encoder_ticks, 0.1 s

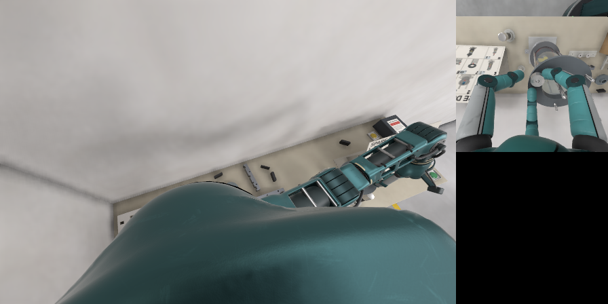R joints 83 54 54 -24 -76 -143, 109 -611 1104, 0 1 -100, 51 86 0, 36, tips 0 -25 152, 25 14 153, -22 13 153. Torso joints 825. Base. Head -20 62. Camera 90 -21 1700, 44 -16 -88, -34 -94 0
2994,2662,2664,1776,1182,416,36,0,-25,152,25,14,153,-22,13,153,825,0,0,2048,1821,2753

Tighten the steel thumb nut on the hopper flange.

2977,2667,2655,1766,1181,434,34,0,-24,152,22,13,153,-22,13,153,825,0,0,2048,1821,2753
